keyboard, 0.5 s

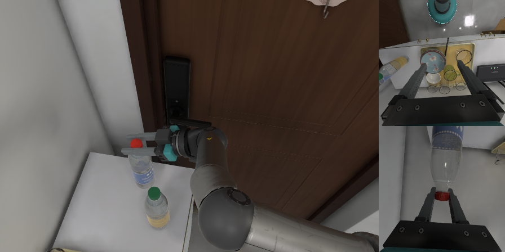R -141 705 410, -91 38 18, -19 0 -98, 30. L -53 650 4, 0 100 0, -17 0 -99, 80. Camera 949, 2 83 56, 100 -2 0

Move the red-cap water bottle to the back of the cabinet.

R> a98 f8 w18 e2 x6
